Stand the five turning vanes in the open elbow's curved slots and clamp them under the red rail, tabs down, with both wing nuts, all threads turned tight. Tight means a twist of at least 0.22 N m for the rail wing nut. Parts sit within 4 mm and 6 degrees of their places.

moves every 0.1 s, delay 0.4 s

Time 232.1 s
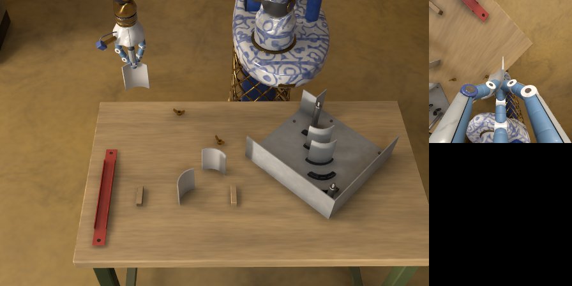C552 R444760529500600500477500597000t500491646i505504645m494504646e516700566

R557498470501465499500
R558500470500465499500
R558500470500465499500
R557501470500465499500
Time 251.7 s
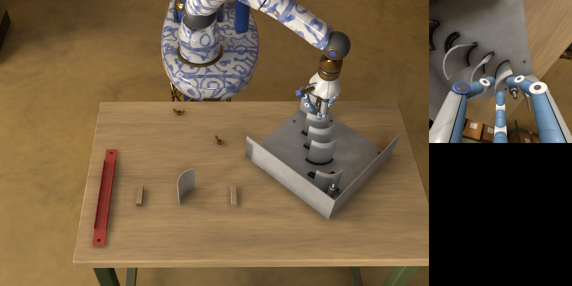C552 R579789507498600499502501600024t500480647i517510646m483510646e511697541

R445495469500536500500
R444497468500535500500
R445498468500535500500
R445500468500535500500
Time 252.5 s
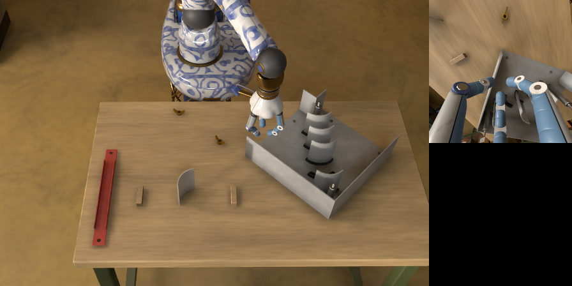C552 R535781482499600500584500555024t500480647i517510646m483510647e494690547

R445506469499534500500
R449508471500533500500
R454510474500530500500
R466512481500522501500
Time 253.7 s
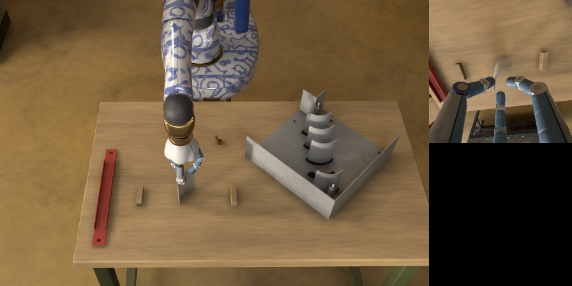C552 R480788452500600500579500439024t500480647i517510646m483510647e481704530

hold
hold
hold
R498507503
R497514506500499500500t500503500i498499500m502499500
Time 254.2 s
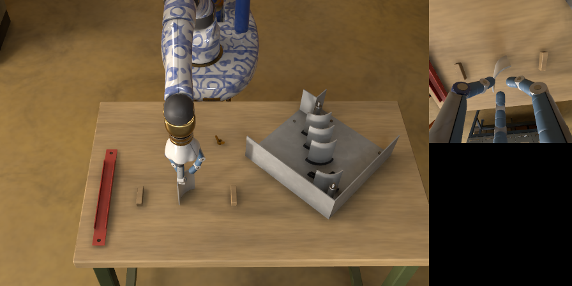C552 R481788452500600500580500439024t500480647i517510646m483510647e481704530

R498517505t500506500i496498500m504498500
R499516502
R499510501t500506500i496497500m504497500
R498503502t500506500i496497500m504497500
R498499501t500506500i496497500m504497500
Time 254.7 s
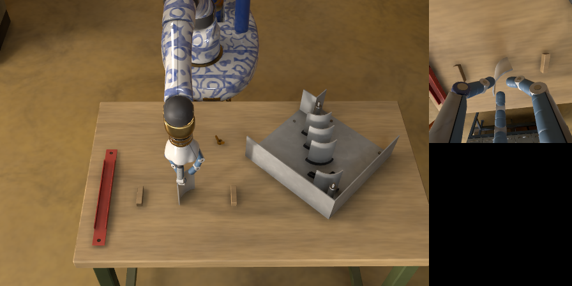C552 R480791453500600500580500440023t500480647i517510646m483510647e480704530

Rt500501499i496497500m505497500
Ri496497500m505497500
Ri495497500m505497500
Ri495497499m506496499
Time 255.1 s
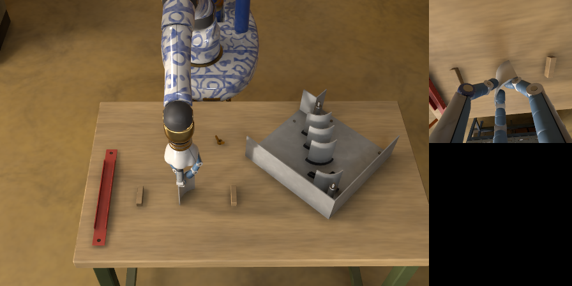C552 R479796454500600500580500440012t500488647i513508647m487507647e480704530

Ri495497499
Rt500506498i494496496m506496496
Rt500510495i489493492m511493491
R501498500t500513493i485491489m515491488
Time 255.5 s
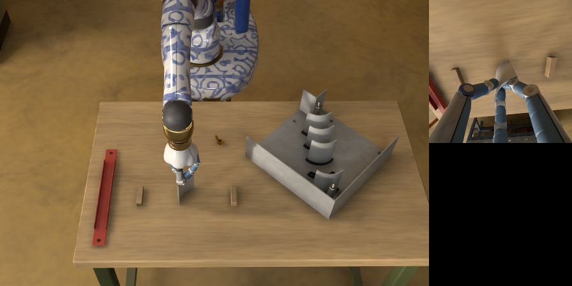C552 R479796454500600500580500440005t500487647i509505647m492505648e480704530

R505487501500497500500i486492490
R513475502500492500500t500512494
R529467505500482501500m514491491
R544465507499472501500
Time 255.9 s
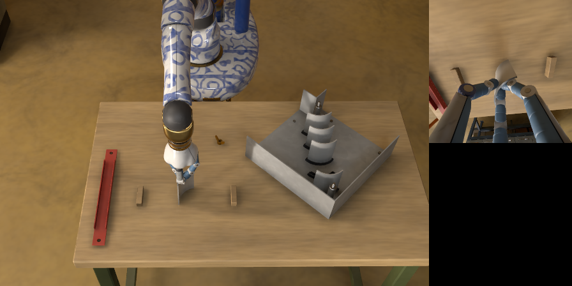C552 R479796454500600500580500440002t500488647i507504647m494504647e480704530

R555466508499466500500
R559470509500464500500
R561474509500462500500
R562477509500461500500
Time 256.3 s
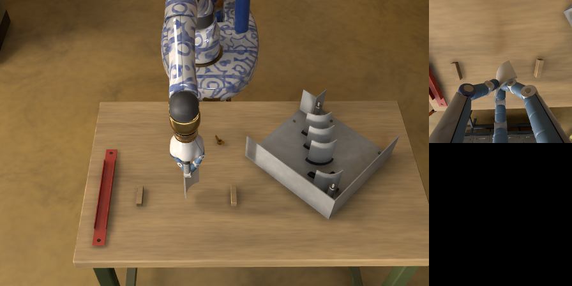C552 R486787454500600500588500452000t500489646i506503646m495503646e482701533

R563480509500461500500
R564483509499460500500
R565487509499459500500
R566491509499459500500
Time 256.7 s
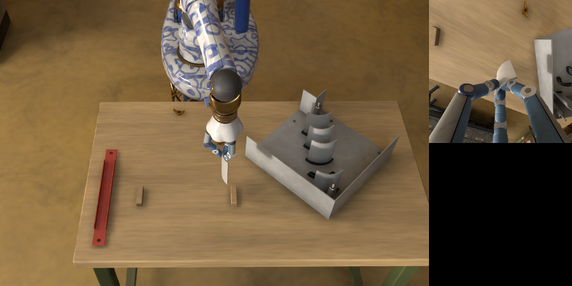C552 R511774458500600499600500503000t500489646i506503646m495503646e489698536

R566498509500459501500
R565504509499460501500
R563515509499461500500
R558525508499464500500
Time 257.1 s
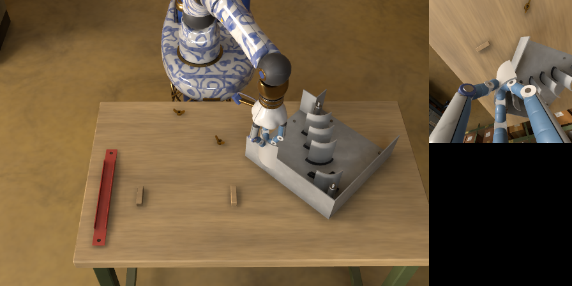C552 R535767461500600498585501553000t500489646i506503646m495503646e499700534

R546538506499471500500
R532546504499480500500
R517541502500489499500
R506530501500496499500
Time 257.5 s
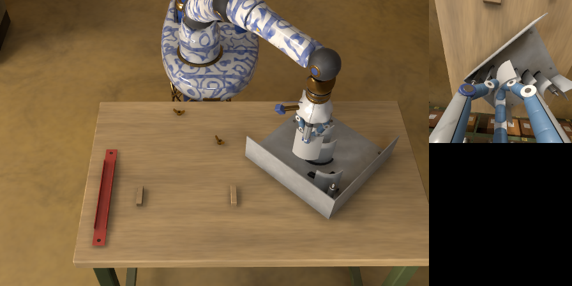C552 R567768465499600498532502595000t500489646i506503646m495503646e514710529

R500515500
R499504500
hold
R500499500
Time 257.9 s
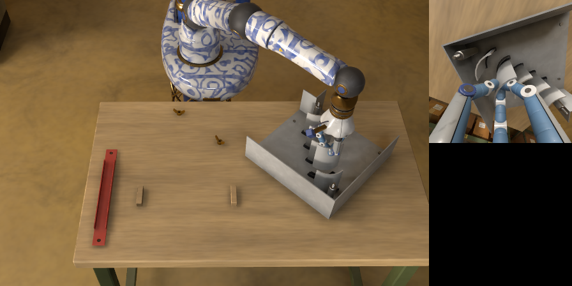C552 R581784467499600497500503600000t500489646i506503646m495503646e524720525

R500500500
R498503500501502500500
R496506499502503501500
R497508499
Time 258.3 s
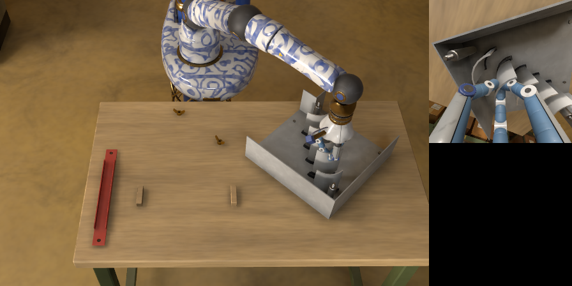C552 R582789467500600497499503600000t500489646i506503646m495503646e523721525

R499510500
R500511500
R500510500
R500506500
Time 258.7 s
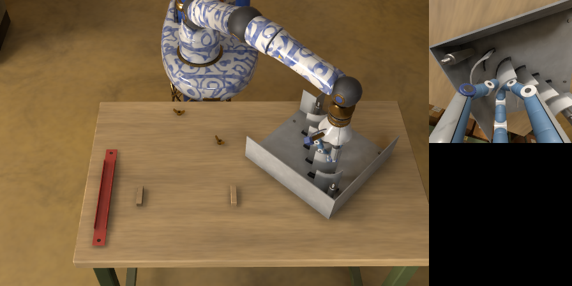C552 R581791467499600499502501600000t500489646i506503646m495503646e523722524

hold
hold
Rt500510494i488493492m512493491
Rt500504497i497498496m504498496
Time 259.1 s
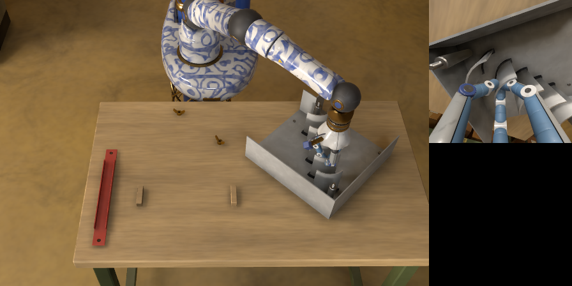C552 R581795467499600499502501600000t500489646i506503646m495503646e523723523

Rt500496500i506503500m494503500
Rt500494501i510505501m490505501
Rt500493501
Rt500496500
R500500500t500499500
hold
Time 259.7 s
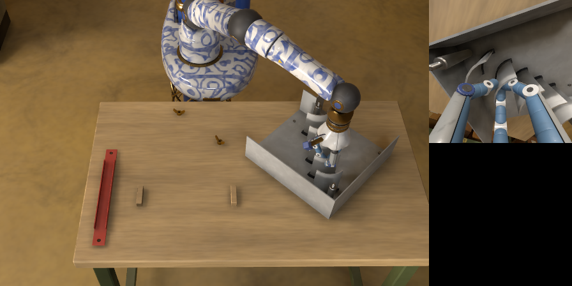C552 R581796467499600499502501600005t500486646i508505645m493505645e523723523

hold
hold
R500492502t500495500i504503500m495503500e496499499
R498483503t500489500i509506500m490506500e495494501
R490476501500503500500t500484500i514508500m486508500
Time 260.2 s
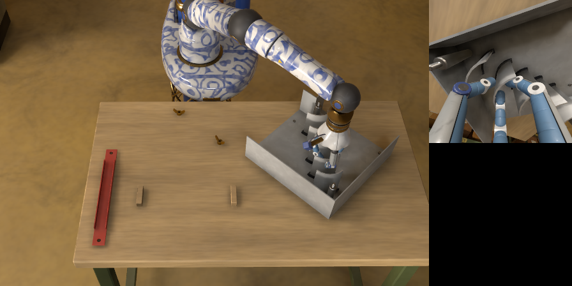C552 R581796467499600499502501600020t500482647i516509647m485509647e523723523

R480474499500506500500t500482500i516509500m484509500
R462479496500510500500t500482500i517510500m484510500
R447486494501515500500t500484500i515509500m485509500
R439493493501517499500
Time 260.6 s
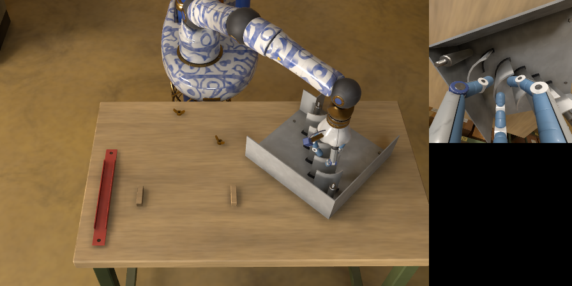C552 R580791468499600499502501600033t500475647i521512647m479512647e522722523

R437499493500518500500
R436502493500518500500
R436504493501518500500
R436506493501518500500
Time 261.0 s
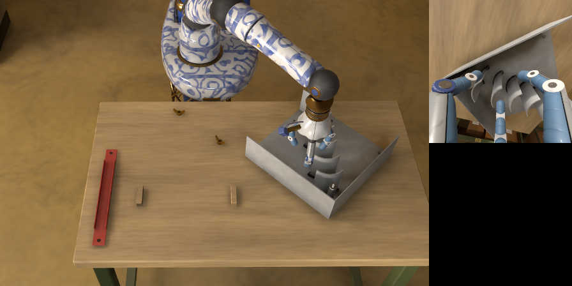C552 R562783466500600499520501598075t500453647i539523647m461523647e511712526

R437508493500517501500
R437508493500517501500
R437509493501518500500
R437510493500518500500
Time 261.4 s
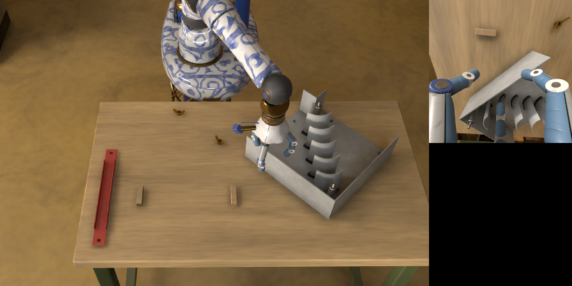C552 R535785463500600499546501589082t500450647i543525647m457525647e495703530

R437511493500517500500
R437511493500517500500
R437511493500518501500
R437511493500518501500
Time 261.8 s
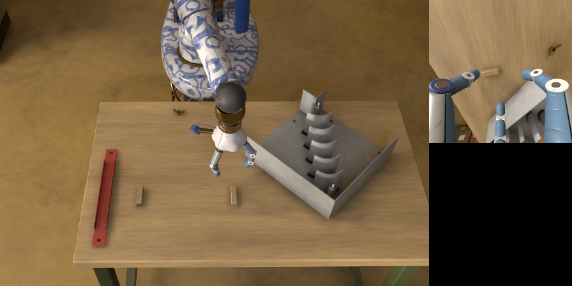C552 R507789460500600500568500574083t500450647i543525647m457525647e483700533

R438512493500517500500
R437513493500517500500
R437514493500518500500
R438514493500518501500
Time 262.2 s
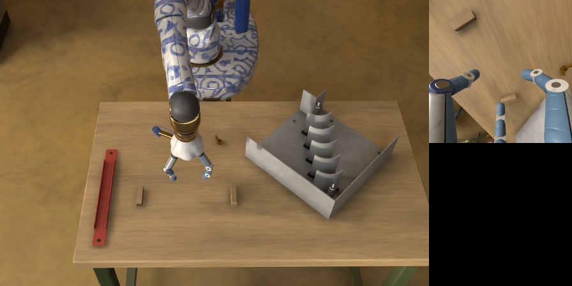C552 R480793457500600500585500553083t500450647i543525647m457525647e473702534

R438514493500517501500
R442513494500516500500
R447512494499515500500
R458510495499512501500
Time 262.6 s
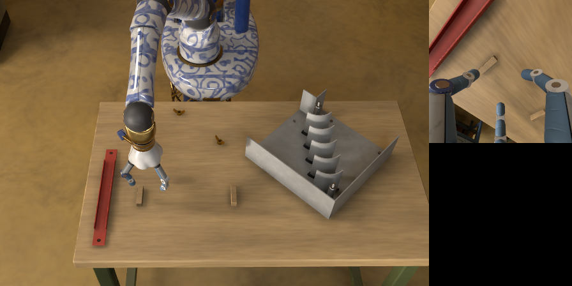C552 R453799455501600500596499529083t500450647i543525647m457525647e463708531

R472507497500508501500
R486503499
hold
hold
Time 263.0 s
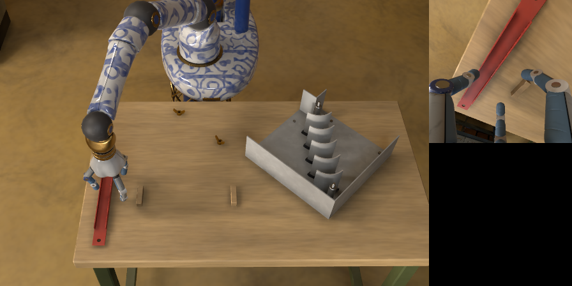C552 R428805452501600500600499506083t500450647i543525647m457525647e454720527

hold
R501509500
R502517500
R502519500
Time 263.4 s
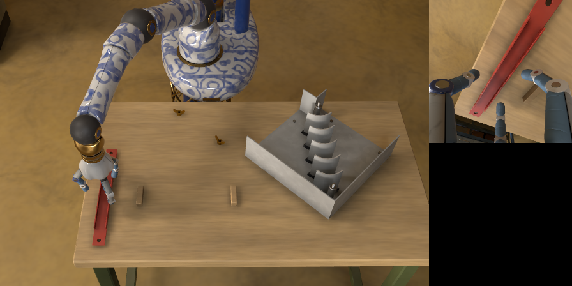C552 R423806452500600500600500502083t500450647i543525647m457525647e451725526

R501516500
R500510501
R500503500
hold
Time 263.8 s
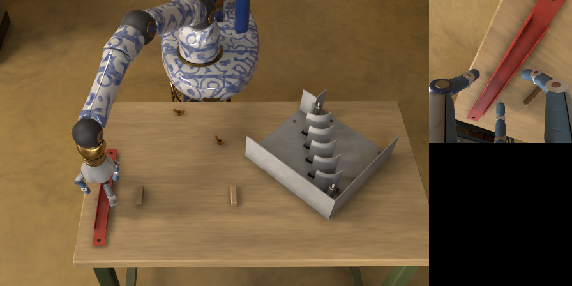C552 R424811452500600500600500502083t500450647i543525647m457525647e451726525

Rt500503500i498499500m502498500
Rt500505500i496497500m504497500
Rt500505500
Rt500505500i496497500m504498500
Rt500505500i495498500m505498500
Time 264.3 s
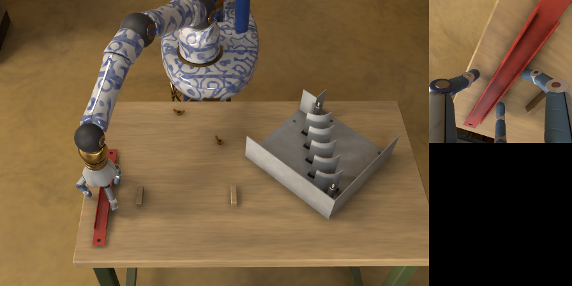C552 R424814452500600500600500502083t500450647i543525647m457525647e451727525

Rt500505500i495498500m505498500
Rt500505500i495498500m505497500
Rt500505500i496497500m505497500
Rt500506500i496497500m505497500
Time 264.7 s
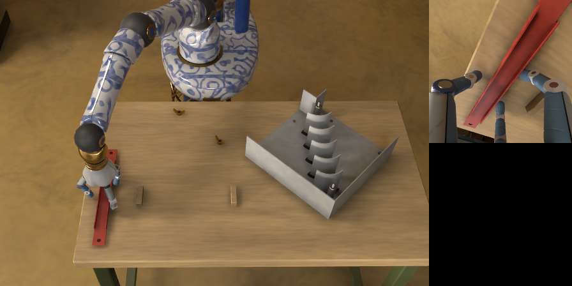C552 R424814452500600500600500502073t500456647i539522647m461522647e451727525

Rt500506500i496497500m505497500
Rt500506500i495497500m505497500
Rt500506500i495497500m505497500
Rt500506500i495497500m505497500
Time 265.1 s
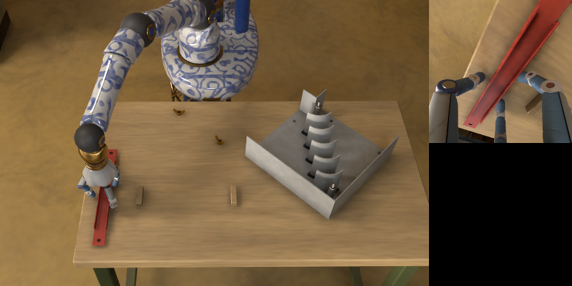C552 R424814452500600500600500502061t500462647i534520647m466520647e451727525

Rt500501500i495497500m501499500
Ri495496499
Ri495496499
Ri495496499
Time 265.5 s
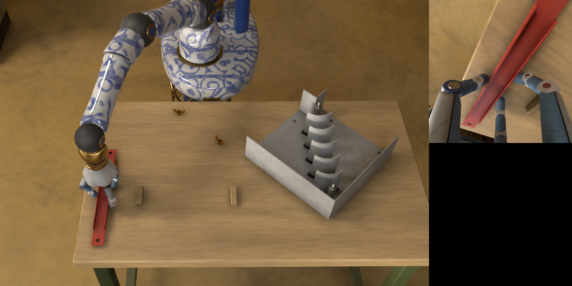C552 R424814452500600500600500502049t500469647i529517647m472517647e451727525

Rt500501499
Ri495496499
Rt500505499i498497499m504498499
Rt500509498i495495498m508495497
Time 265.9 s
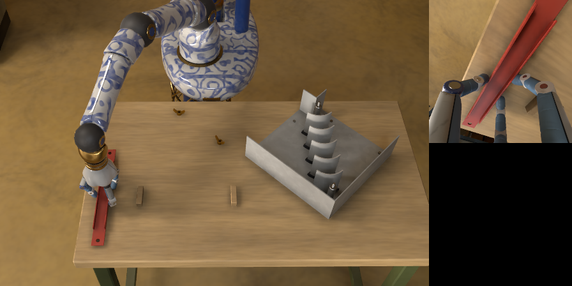C552 R424814452500600500600500502046t500468647i525515647m473516647e451727525

Rt500512497i491493496m512493496
Rt500512496i490492495
Rm506493497
Ri494492497m502493498
Ri496491497
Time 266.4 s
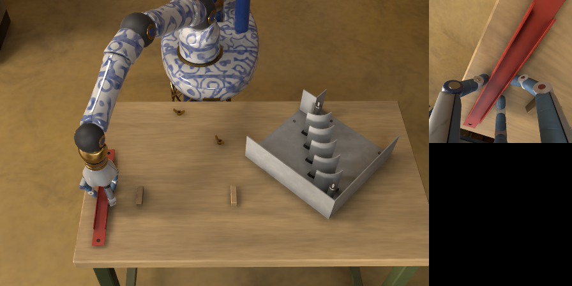C552 R424814452500600500600500502041t500469647i522514647m476515646e451727525

hold
R501498501
R506487501i497491497m501492498
R514476503
R531471506i494493497m506494497
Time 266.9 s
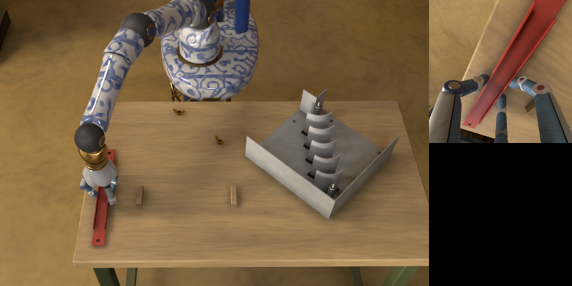C552 R424814452500600500600500502036t500469647i518514645m480514645e451727525

R548471508500501500500
R559473510
R562477511500500501500
R563481512
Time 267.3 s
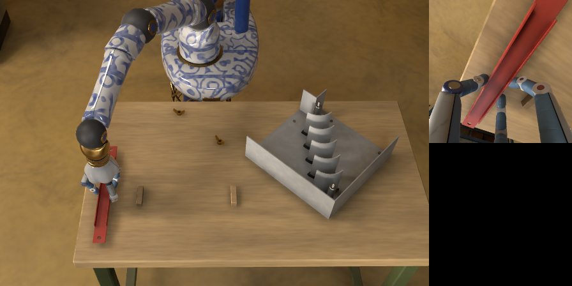C552 R427809452500600500600500502036t500469647i518514645m480513645e452723526

R565483512501500500500i496493497m503494498
R565484512
R565486512501500500500
R565487512
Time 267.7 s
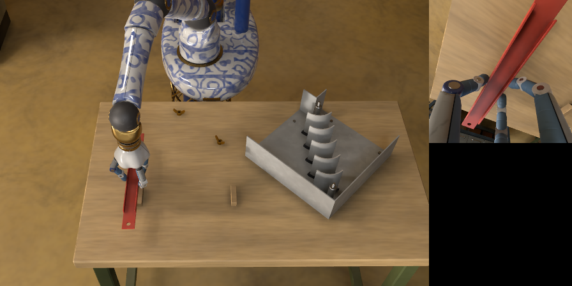C552 R446799455499600499600501501035t500469647i517514645m481514645e464707532

R565488511
R565488511500500500500
R565489512
R565490512501500500500i497492498
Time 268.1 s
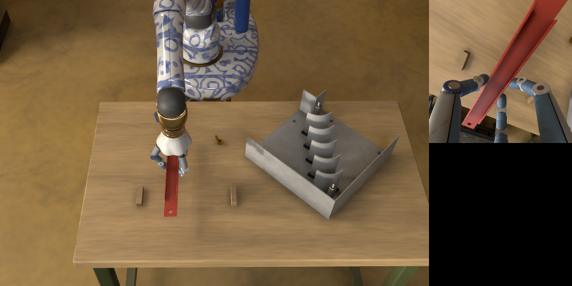C552 R478792461498600499600502501035t500469647i517514645m481514645e476698537

R565491512
R566492512500500500500
R566492512i495493498m504494498
R565493512500500500500
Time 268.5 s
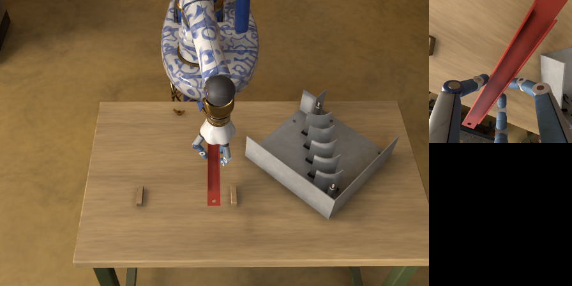C552 R506787466497600499600503501035t500469647i517514645m481514645e488695540

R565494512
R565495512500500500500
R565496511
R562499511500500500500
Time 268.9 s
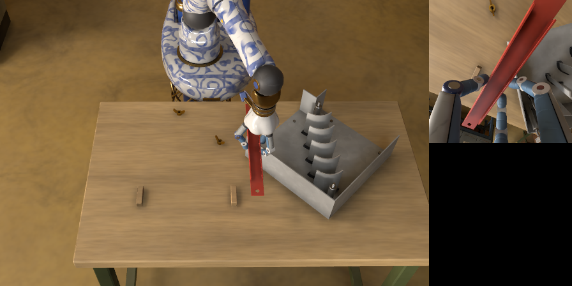C552 R534783471496600499600504500035t500469647i517514645m482514645e499696539

R557502510
R543505508500500500500
R528508505
R513505503
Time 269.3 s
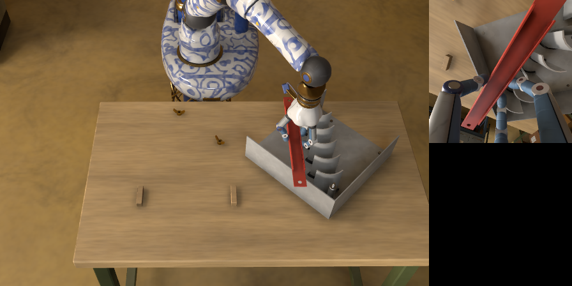C552 R563781475495600499600505500035t500469647i517514645m482514645e514702536

hold
hold
hold
hold
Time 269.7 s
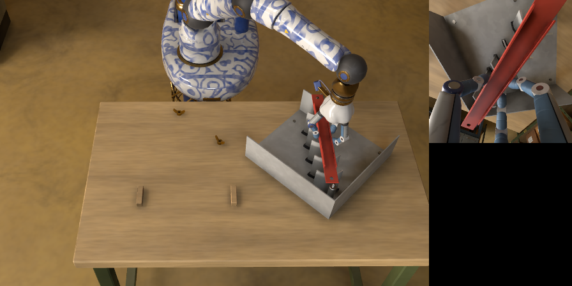C552 R582783479494600500600506500035t500469647i517514645m482514645e526711534

hold
hold
hold
R499499500
hold
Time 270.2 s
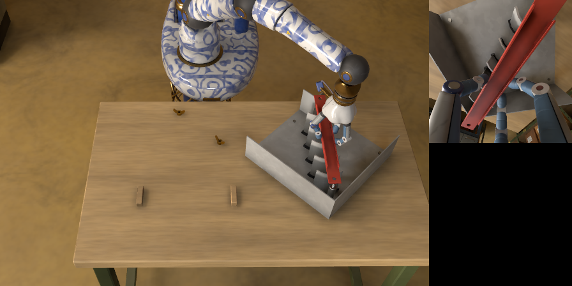C552 R583784479495600499600505500035t500469647i517514645m482514645e527711534

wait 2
R501499498502500500500
R501499497503499501500
R501501498t500511497i496492497
R500502500
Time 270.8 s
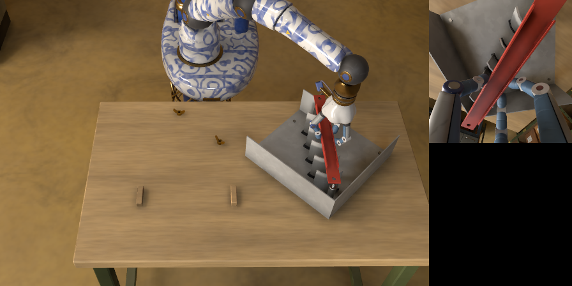C552 R583784479495600499600505500035t500469647i517514645m482514645e526711534

R500504500
R500508500
R500510500
R499509500
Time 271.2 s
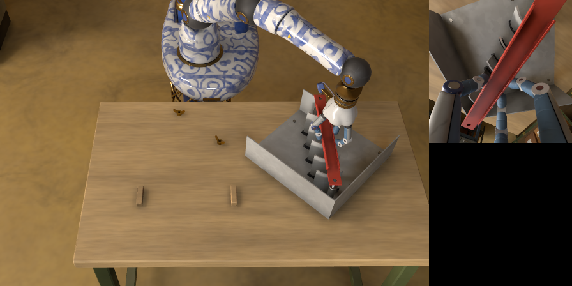C552 R583784478494600502600506501035t500469647i517514645m482514645e528713533

R499509500
R500508500
R500505500
hold
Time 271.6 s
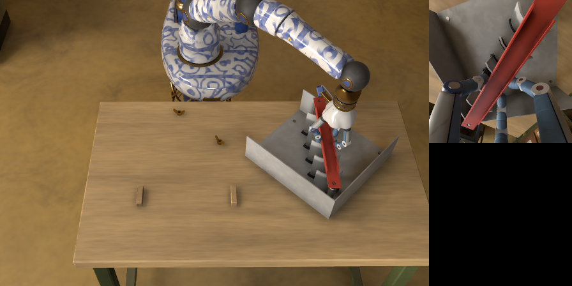C552 R583787478494600502600506501034t500468647i517514645m482514645e528714532

hold
hold
Rt500506498i498496498m502497499
Rt500501500i499500500m501500500
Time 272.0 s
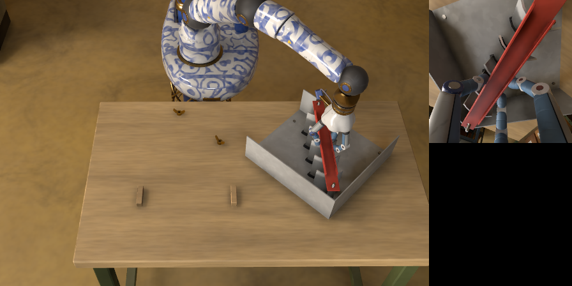C552 R583790478494600502600506501034t500468647i517514645m482514645e528715532

Rt500499500i501500500m499500500
Rt500498500i502501500m498501500
Rt500498500i503501500m497501500
Rt500498500i503501500m497501500
Rt500495499i510504501m492503501
Rt500497499i510503501m491503501
Rt500500499i509502501m492502501
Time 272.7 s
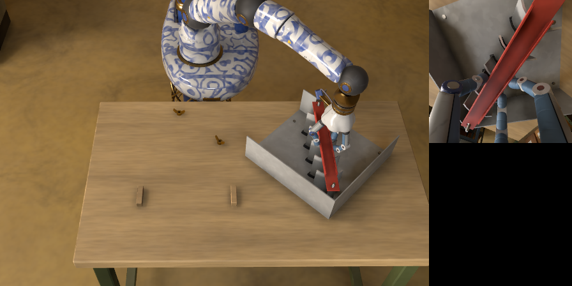C552 R583790478494600502600506501038t500466647i518515645m481515645e528715532

Rm495501501
Ri503500500m497500501
Ri502500500
hold
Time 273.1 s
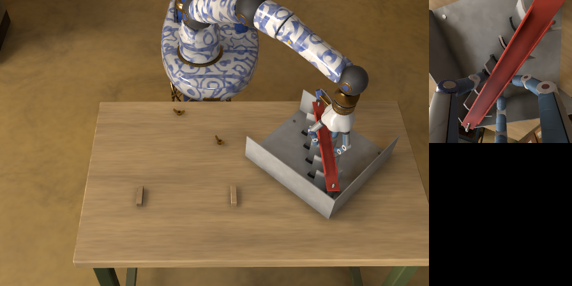C552 R583790478494600502600506501052t500462647i527518646m473517646e528715532

hold
R500491500t500498500i502501500m498501500
R500482500
R500479501
R500482501
R500489500
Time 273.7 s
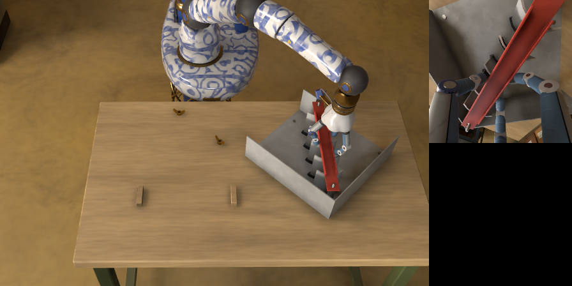C552 R583790478494600502600506501055t500464646i531518646m469518647e528715532

hold
hold
hold
R499500500m499501500
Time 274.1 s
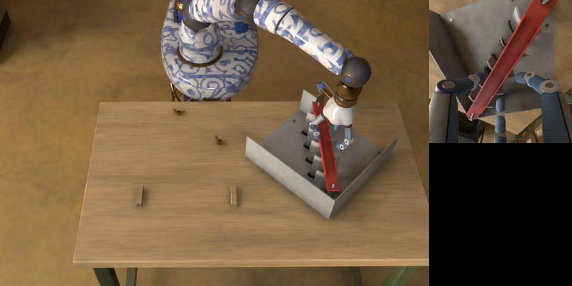C552 R584783478494600502600506501059t500462646i532519646m468519647e528713533

Rt500494502i506503502m494504502
Rt500480504i518510504m482510504
Rt500465502i530517502m472516502
Rt500464498i530517498m470517498
Ri523513496m477513496
